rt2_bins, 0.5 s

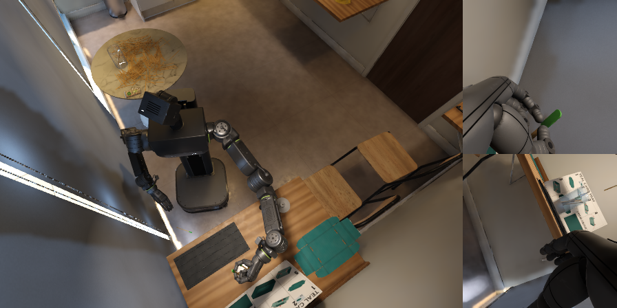R 301 -171 797, 45 4 -89, 56 77 32, 81, tips 13 -10 103, 18 89 104, 3 90 105, -11 90 102, -24 88 86. L 705 183 1199, -5 -91 -41, -98 12 -15, 1, tips 15 -28 90, 16 -46 92, 5 -37 56, -9 -35 50, -18 -34 45. Base. Camera 676 181 2205, -42 5 -91, 13 99 0

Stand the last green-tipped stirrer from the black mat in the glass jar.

0 128 128 128 128 128 128 0 128 128 128 128 128 128 128 128 128 128 128 128 128 128 128 138 164 88 95 154 148 255 128 128 128 128 128 128 128 128 128 128 128 128 128 128 128 128 128 128
